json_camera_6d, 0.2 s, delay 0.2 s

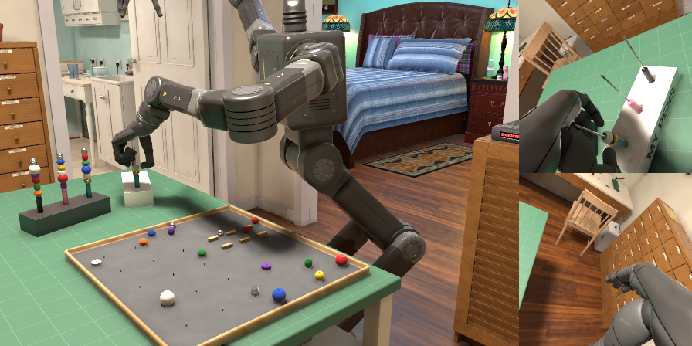R -382 -516 1599, 1 96 28, -97 8 -24, 96, tips 15 -12 123, 21 106 124, 4 106 125, -13 107 122, -28 104 102. L -313 -9 1245, 1 96 27, 94 8 -32, 18, tips 17 -24 107, 17 -69 107, 6 -44 74, -10 -40 65, -22 -39 58. Base. Camera 423, -1 -96 -28
{"right": {"position": [-0.382, -0.516, 1.599], "rotation": [0.257, 0.264, -0.930, -0.966, 0.078, -0.245], "gripper": 0.096, "thumb": [0.015, -0.012, 0.123], "index": [0.021, 0.106, 0.124], "middle": [0.004, 0.106, 0.125], "ring": [-0.013, 0.107, 0.122], "little": [-0.028, 0.104, 0.102]}, "left": {"position": [-0.313, -0.009, 1.245], "rotation": [0.333, -0.260, 0.906, 0.943, 0.084, -0.323], "gripper": 0.018, "thumb": [0.017, -0.024, 0.107], "index": [0.017, -0.069, 0.107], "middle": [0.006, -0.044, 0.074], "ring": [-0.010, -0.040, 0.065], "little": [-0.022, -0.039, 0.058]}, "base": [0.000, 0.000, 0.000]}

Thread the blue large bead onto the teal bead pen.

{"right": {"position": [-0.383, -0.516, 1.599], "rotation": [0.257, 0.265, -0.929, -0.966, 0.078, -0.245], "gripper": 0.096, "thumb": [0.015, -0.012, 0.123], "index": [0.021, 0.106, 0.124], "middle": [0.004, 0.106, 0.125], "ring": [-0.013, 0.107, 0.122], "little": [-0.028, 0.104, 0.102]}, "left": {"position": [-0.307, -0.066, 1.219], "rotation": [0.316, -0.261, 0.912, 0.949, 0.079, -0.307], "gripper": 0.017, "thumb": [0.017, -0.025, 0.107], "index": [0.017, -0.069, 0.108], "middle": [0.006, -0.044, 0.074], "ring": [-0.010, -0.040, 0.066], "little": [-0.021, -0.039, 0.059]}, "base": [0.000, 0.000, 0.000]}
